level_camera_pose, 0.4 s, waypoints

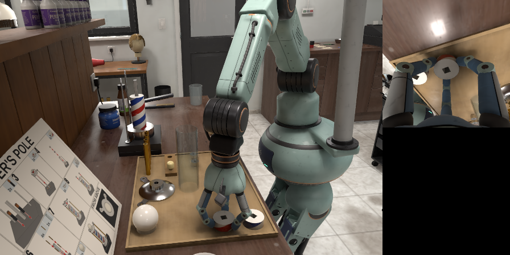R 61 464 555, -1 100 -1, -75 0 66, 44, tips 0 -30 146, 26 15 146, -26 16 146. Base. Camera 494, -1 39 92, 100 3 0
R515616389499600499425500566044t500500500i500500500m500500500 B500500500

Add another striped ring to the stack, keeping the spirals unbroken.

R515599390500600498432501573030t500513495i485491493m516490493
